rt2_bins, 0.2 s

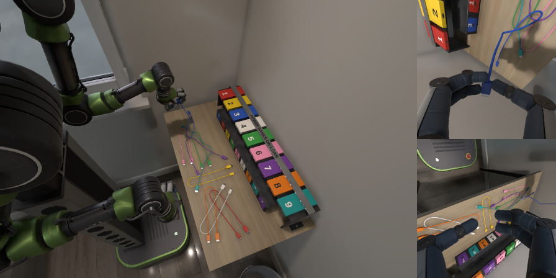R 230 -156 176, 24 53 -81, 0 84 54, 25, tips 0 -22 130, 12 21 130, -12 21 130. L 369 292 200, 52 31 -79, -80 -14 -58, 9, tips 0 16 129, 12 -6 131, -12 -14 130. Base. Camera 260 -436 910, 20 54 -82, 95 -33 1

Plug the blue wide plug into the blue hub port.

0 128 128 128 128 128 128 203 128 128 128 128 128 128 128 128 128 131 125 144 166 128 100 255 128 128 128 128 128 128 128 128 128 128 128 128
